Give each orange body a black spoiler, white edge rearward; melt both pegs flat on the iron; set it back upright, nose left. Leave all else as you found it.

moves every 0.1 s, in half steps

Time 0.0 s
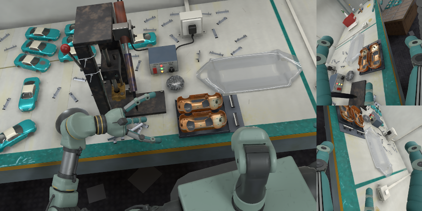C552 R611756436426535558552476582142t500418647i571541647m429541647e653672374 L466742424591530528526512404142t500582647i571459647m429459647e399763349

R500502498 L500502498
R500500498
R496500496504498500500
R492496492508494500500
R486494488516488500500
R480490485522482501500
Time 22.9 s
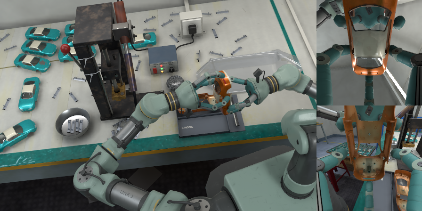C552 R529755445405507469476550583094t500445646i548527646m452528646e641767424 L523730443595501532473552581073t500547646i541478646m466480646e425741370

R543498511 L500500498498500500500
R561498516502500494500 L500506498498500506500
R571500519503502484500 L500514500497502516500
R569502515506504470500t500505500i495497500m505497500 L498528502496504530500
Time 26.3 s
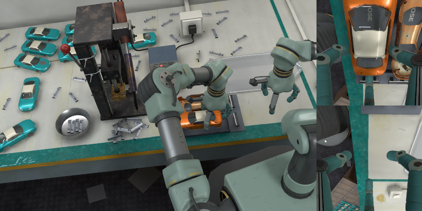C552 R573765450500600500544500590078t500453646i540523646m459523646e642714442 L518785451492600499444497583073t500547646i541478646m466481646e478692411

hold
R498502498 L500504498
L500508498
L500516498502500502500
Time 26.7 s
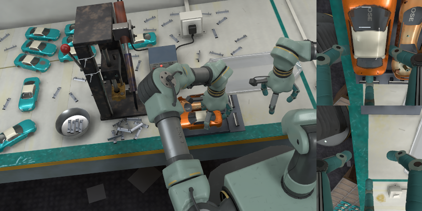C552 R573765450499600500544500590078t500453646i540523646m459523646e642714442 L518786451492600499444497583073t500547646i540477646m465481646e478692411

L500522496
L500524496
L500524496
L500518498
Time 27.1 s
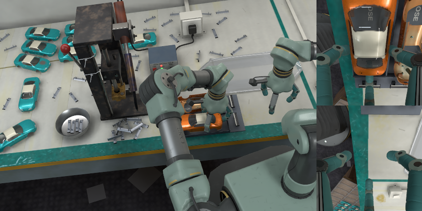C552 R573765450499600500544500590078t500453646i540523646m459523646e642714442 L518789451491600499444496583073t500547646i540477646m465481646e478694412

L500512500i477520492m513508497
hold
hold
Lt501481497i478519493m513507497
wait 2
Lt500490499i488510498m506504499
Lt500499500i499500500m500500501
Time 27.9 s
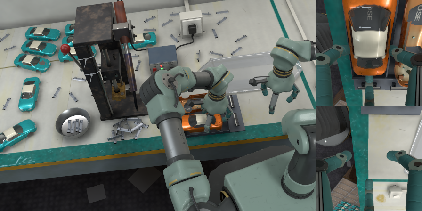C552 R573765450499600500544500590078t500453646i540523646m459523646e642714442 L518791451491600500444496583075t500548647i541476646m464480646e479695412

Lt500501500i501499500m499499500
Lt500502500i502499500m498499500
Lt500503500i503499500m497498500
Lt500505500i504498500m492495500
L498502498
Lt500504500i501499500
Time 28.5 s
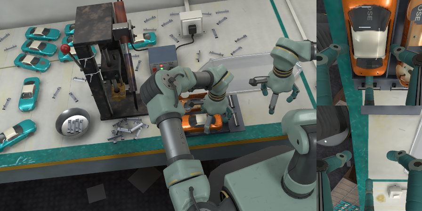C552 R573765450500600500544500590078t500453646i540523646m459523646e642714442 L518791451491600499444496583086t500553647i545474646m458476646e479695412

hold
Lt500502500
L500498498
L500494498m499499500
L498482496t500499500
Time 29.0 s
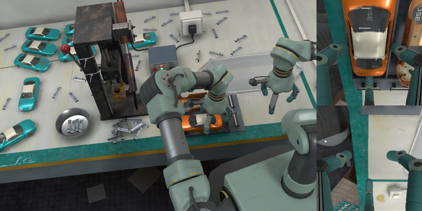C552 R573765450500600500544500590078t500453646i540523646m459523646e642714442 L518791451491600499444496583090t500555647i545474646m456475646e479695412

L496464494502502498500t500498500e495464490
L485446485506502496500t500497500e471448478
L470432472515502491500
R494500498500500498500 L449430452521500483500t500498500
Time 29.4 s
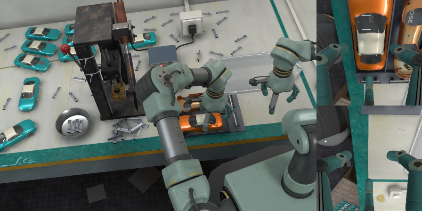C552 R573765450499600500544500590078t500453646i540523646m459523646e642714442 L516783450493600503445494583088t500553647i545474646m455474646e475688409

R486504499500500494500 L430430437530500476500
R468510502501500486500 L417434424536502472500
R446518504502500474500 L411436418538502471500
R423524507502500464500 L417442420536502472500
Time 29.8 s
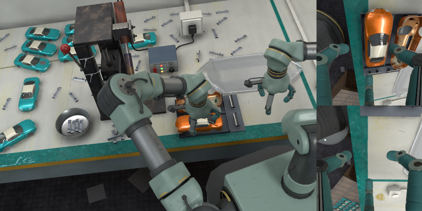C552 R569766451506600500544498590078t500453646i540523646m459523646e635713445 L504772440507597521444486582088t500552647i545474646m455474646e451678393

R407530508503502456500 L429450429532502474500
R403536509505502454500 L448462444525502482500e397514395
R405540510505500454500 L468476464517502489500e431522429
R417548508505500462500 L485488481e462520463
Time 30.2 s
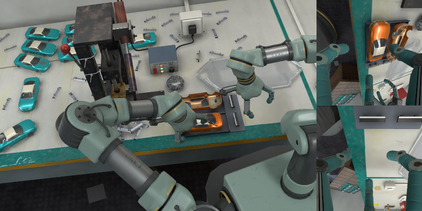C552 R554771452531595501542485589078t500453646i540523646m459523646e606709450 L495764430519591537443480580088t500552647i545474646m455474646e431679374

R435558506502500474500 L494498494502500498500e485512487
R456562501501500486500 Le494506496
R474554498
R486538497
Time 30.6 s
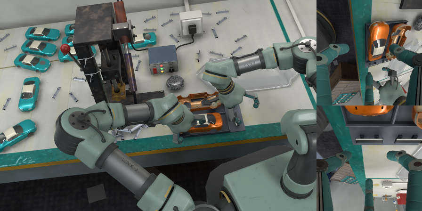C552 R545780453542591502540479589078t500453646i540523646m459523646e589713450 L494763430520591538443479579088t500552647i545474646m455474646e429681373

L502500498
hold
hold
R502502498
hold
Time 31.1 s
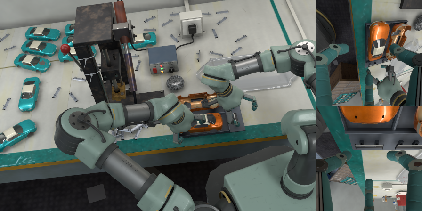C552 R544783453542591502540479589078t500453646i540523646m459523646e588715449 L494763430520591538443479579088t500552647i545474646m455474646e429681373

hold
hold
R502500500
hold
hold
R502502500
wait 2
R502506498
R502512498
